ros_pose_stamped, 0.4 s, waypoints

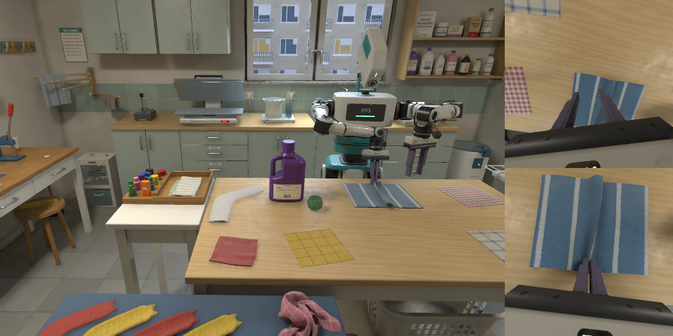R 360 46 22, 36 1 -93, 5 -100 1, 5. L 562 153 166, 0 0 -100, 44 -90 0, 48. Base. Camera 1905 -360 681, -92 -14 -37, -15 99 0
right_pose: {position: {x: 0.3598, y: 0.0456, z: 0.0224}, orientation: {x: -0.983, y: -0.024, z: -0.184, w: 0.002}}
right_gripper: {position: 0.0046}
left_pose: {position: {x: 0.5623, y: 0.1526, z: 0.1660}, orientation: {x: 0.975, y: 0.224, z: -0.001, w: 0.001}}
left_gripper: {position: 0.0476}
base: {forward: 0.0000, left: 0.0000, turn_left: 0.000}

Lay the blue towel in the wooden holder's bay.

right_pose: {position: {x: 0.3598, y: 0.0455, z: 0.0223}, orientation: {x: -0.983, y: -0.023, z: -0.184, w: 0.002}}
right_gripper: {position: 0.0019}
left_pose: {position: {x: 0.5770, y: 0.0678, z: 0.0656}, orientation: {x: 0.999, y: 0.054, z: 0.002, w: 0.002}}
left_gripper: {position: 0.0420}
